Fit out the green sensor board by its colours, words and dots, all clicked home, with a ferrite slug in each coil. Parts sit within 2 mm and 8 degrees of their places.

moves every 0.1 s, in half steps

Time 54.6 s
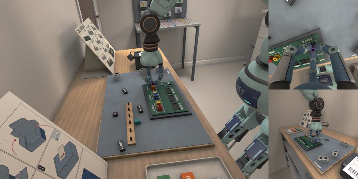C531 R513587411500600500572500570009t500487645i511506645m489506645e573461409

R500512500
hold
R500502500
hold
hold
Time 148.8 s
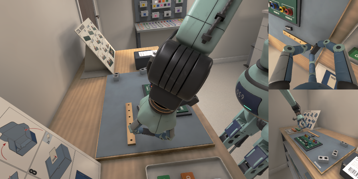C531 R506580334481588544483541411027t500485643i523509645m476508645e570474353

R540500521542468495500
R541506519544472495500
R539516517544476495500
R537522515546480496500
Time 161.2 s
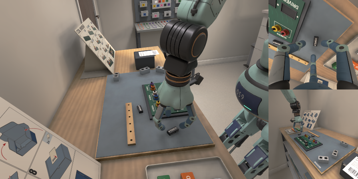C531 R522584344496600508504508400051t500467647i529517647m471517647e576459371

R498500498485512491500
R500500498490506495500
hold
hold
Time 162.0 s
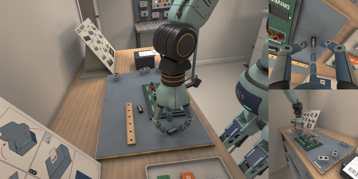C531 R522587343500600500498500400035t500477647i523513647m477514647e573461372

R500532500t500511500i489494500m511493500
R502522500t500506500i490494500m510494500
R502510500t500505499i495497499m505497499
R500504500t500504498i496497498m504498498
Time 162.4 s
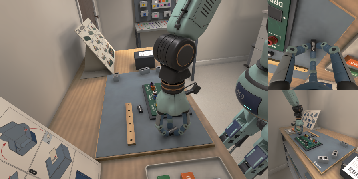C531 R522592343500600500498500400017t500484648i515509648m485508648e571463371

Rt500511495i489493493m511494493
R500504500t500515492i482489489m518490489
Rt500516491i480488487m519489488
R500500500i481488488
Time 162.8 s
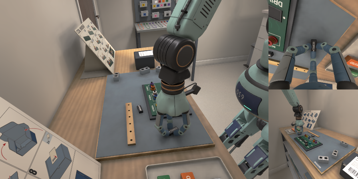C531 R522592343500600500498500400014t500487646i514509646m487508646e571463371

R500490500t500515492
R502478504
R506468521500490500500i482487488
R509466541500478500500
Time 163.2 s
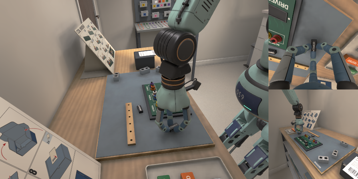C531 R522588345500600500501500400014t500487646i514509646m487507646e573460373

R511474559500462500500
R515484569502446498500
R517492571502438498500
R516496573500434500500
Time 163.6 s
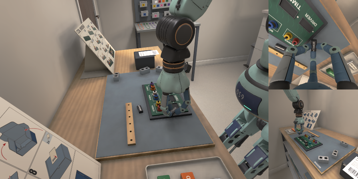C531 R526584359501600500537500407014t500487646i514509646m487507646e577455380

R514498573500432500500
R514500573502432500500
R515500569502436500500
R515502563500440500500
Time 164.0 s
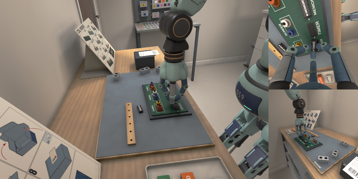C531 R529584375500600500577500436014t500487646i514509646m487507646e580452388

R509504545500456500500
R506506531502470500500
R503504514502484500500
hold
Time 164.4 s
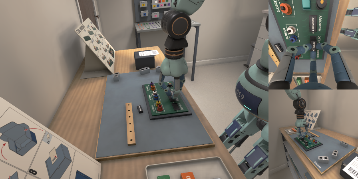C531 R531585382500600500590500457014t500487646i514509646m487507646e580451391

Ri482486488m518490489
hold
R500502500
R498510500500498500500
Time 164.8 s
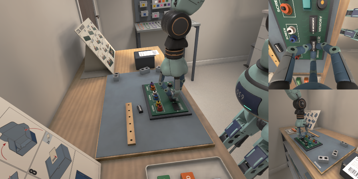C531 R531585382500600500590500457014t500487646i514509646m487508646e580451390

R498518502500496500500
R498516502
R498512502
R500506500
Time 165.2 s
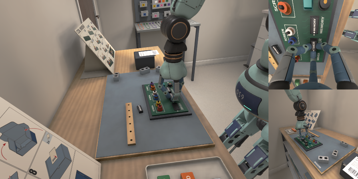C531 R530588383500600500591500459014t500487646i514509646m487508646e578453390

hold
hold
Rt500511495i486489492m513493493
Rt500504499i495496498m505497498
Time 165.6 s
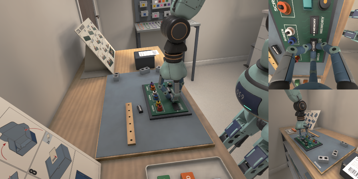C531 R530588383500600500591500459014t500486646i514508646m487508646e578453390

Rt500499500i501500500m499501500
Rt500497499i503502500m497502500
Rt500496499i504503500m496503500
Ri504502500
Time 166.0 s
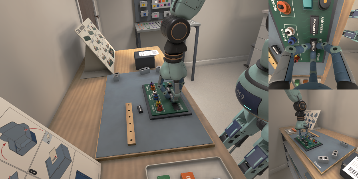C531 R530588383500600500591500459021t500483646i516510646m484509646e578453390

Rt500497500m498501500
Rt500498500i501500500
Rt500498500m499500500
R500492500
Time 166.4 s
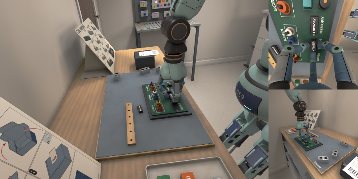C531 R530588383500600500591500459026t500479646i519511646m482510646e578453390

R500484500
R506484500
R514486499
R522492500
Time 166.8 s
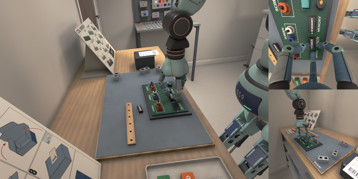C531 R532585382500600500591500459027t500479646i519511646m482510646e581451391

R524502500
R516514499
R504522500
R500526500
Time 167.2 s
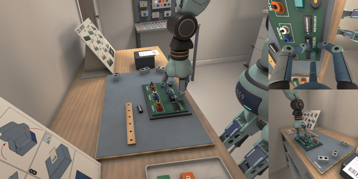C531 R534586383499600500591501459025t500482644i519511646m482510646e581450390

R502534500
R504534498t500495504
hold
R510514497t500491507
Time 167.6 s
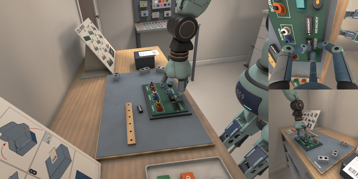C531 R534587383497600501591503459023t500484642i519511646m482510646e581451390

R510498497t500490507
R508488497t500491506
R504482498t500493504
R500486500t500499500
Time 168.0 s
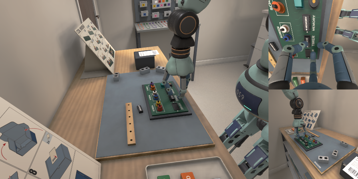C531 R535584382500600500591500459030t500474650i519511646m482510646e583449391

R500494500t500504498
Rt500505497
hold
R498498502500502500500t500496499i505503500m495503500
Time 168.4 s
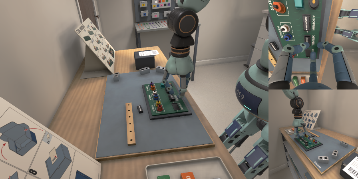C531 R535583382500600500591500459027t500478647i519511646m481510646e584449391

R491490507500514500500t500483499i515509500m485509500
R483484517500528500500t500480500i517510500m483510500
R461484533500548500500
R442488550500568500500t500494500
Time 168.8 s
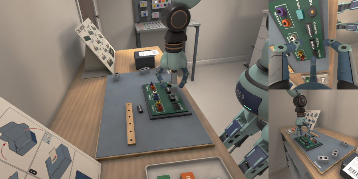C531 R531581386500600500580500440063t500460647i534520646m466519647e583449392

R431494561500578500500
R427498565500582500500m499501500
R425498564500584500500
R425498564500584500500
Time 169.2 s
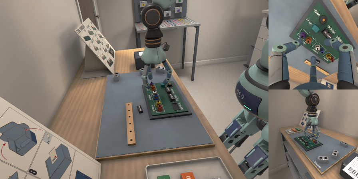C531 R513580402501600499522499402068t500458647i536521646m464521647e575455398

R425500566502586500500
R427502565502584500500
R427502565502584502500
R425500564502586502500
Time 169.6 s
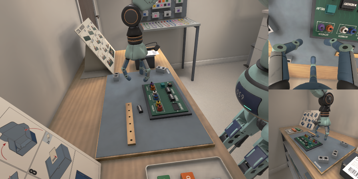C531 R496580416501600500459500409068t500458647i536521646m464521647e566463405

R425500566500586500500
R425502564500586500500
R425504564502586502500
R427504565502586502500
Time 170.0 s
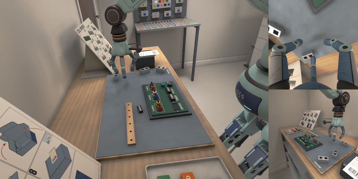C531 R480580431501600500412501453068t500458647i536521646m464521647e556476412

R429506561502580502500
R436510555502574502500
R455516539500556502500
R476518522500536502500
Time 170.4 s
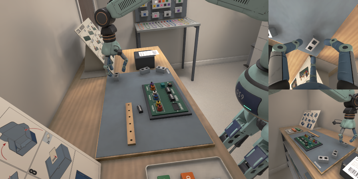C531 R469583441502600499400501497068t500458647i536521646m464521647e548494419

R489512509502518502500
hold
R500500498500500500500
hold
hold
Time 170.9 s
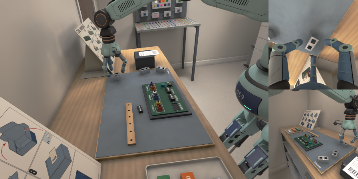C531 R467584442501600500400501505068t500458647i536521646m464521647e547496419

R500514500t500506500i495497500m505497500
R500528500500498500500t500512500i490494500m510494500
R500532500t500512500i490494500m510494500
R500524500t500512500i490494500m510494500
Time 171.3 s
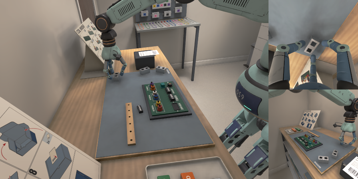C531 R467589442501600500400501505049t500468647i529517646m472516647e546498420

R502516500t500512500i490494500m510494500
R500508500t500512500i490494500m510494500
Rt500501500m502499500
Rt500504497i497497497m504496497
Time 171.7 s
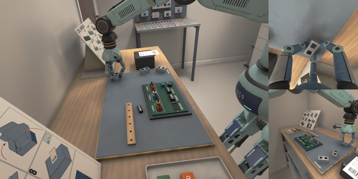C531 R468590442501600500400501505033t500476648i521513647m479513648e546499420

Rt500509495i493493495m508493495
Rt500513494i491492493m512491493
R500498500i491492495m510492495
R500484500500498502500i494492496m507492496
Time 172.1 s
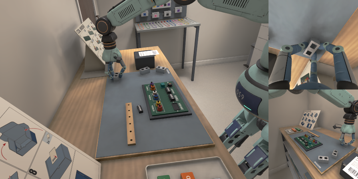C531 R468591442501600500400501505027t500476646i517512644m484512644e546499420

R504468494t500511496i493493497m507493496
R522454476
R540450455500498500500
R557462436500496500500
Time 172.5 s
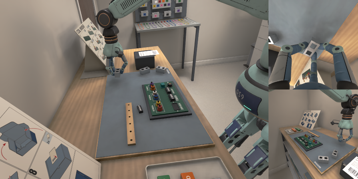C531 R472582437500600500400500503027t500476646i516512644m485512644e550487416

R568478425500496498500
R570488421500496498500
R568492421498494498500
R570494421498494498500
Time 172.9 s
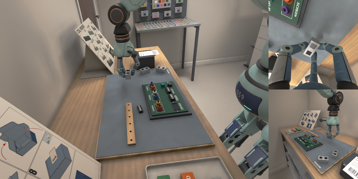C531 R487579420500600500400500499027t500476646i516512644m485512644e560470407

R572496419500494500500
R570498419500494500500
R570500419498494498500
R566502425498494498500
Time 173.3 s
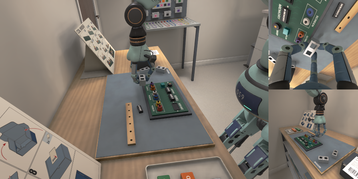C531 R501578404500600500400500495026t500476646i516512644m485512644e569460399

R562502431
R546504449500496498500
R529506468
R511504483
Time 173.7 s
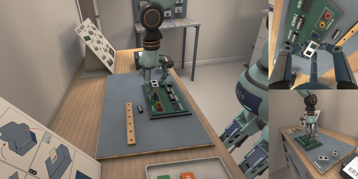C531 R513579390500600500400500492026t500476646i516512644m485512644e575455394

hold
R500500500498500500500
hold
hold
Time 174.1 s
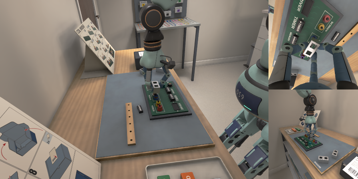C531 R513579390500600500400500492026t500476646i516512644m485512644e575455394

R500510500
R500522500
R500528500
R500528500
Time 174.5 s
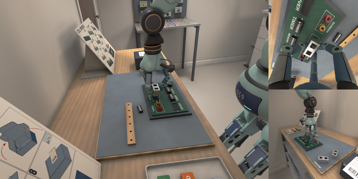C531 R513583390500600500400500492026t500476646i516512644m485512644e573457394

R500524500
R500516500
R500508500
hold
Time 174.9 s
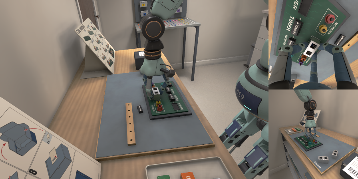C531 R513587390500600500400500492026t500476646i516512644m485512644e570459394

hold
R500502500t500506498i497496498m503496498
Rt500499500i499500500m501500500
Rt500498500i502501500m498501500
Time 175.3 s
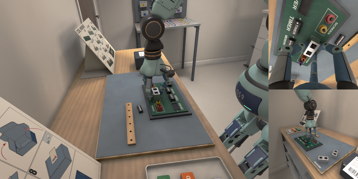C531 R513587390500600500400500492027t500475647i516513644m485513644e570459393

Rt500496500i504502500m496502500
Rt500492500i510504501m490504501
Ri513504502m487504502
Ri509502502m490502502
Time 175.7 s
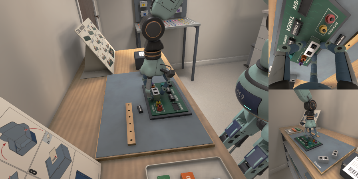C531 R513587390500600500400500492044t500468647i524516645m477516645e570459393

hold
R500490500
R498474500500502500500
R494470500
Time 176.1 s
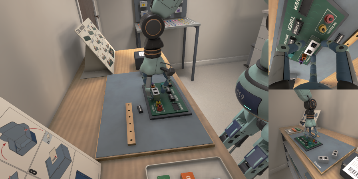C531 R513585390500600500400500492051t500466647i528517647m472517646e572458394

R488476499
R478488498
R468498498
R472508498i501500500
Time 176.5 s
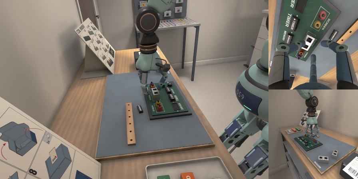C531 R509581389501600500400501493051t500466647i528517647m472517646e571458394

R486518499
R498524500
R502532500t500501500
R500534500t500501501
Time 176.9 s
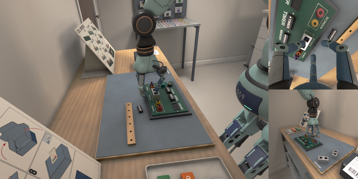C531 R507583389501600500400501493051t500467645i529517647m472517646e568460393

R498534500
R496524500t500498503
R494508500t500497504
R494494500t500497504
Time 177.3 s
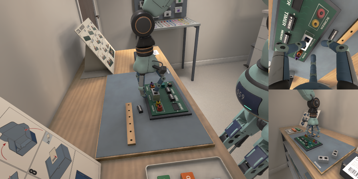C531 R507583389503600500400503493050t500468645i529517647m472517646e568461393

R496484500t500498503
R498482500
R500488500t500500499
Rt500501498
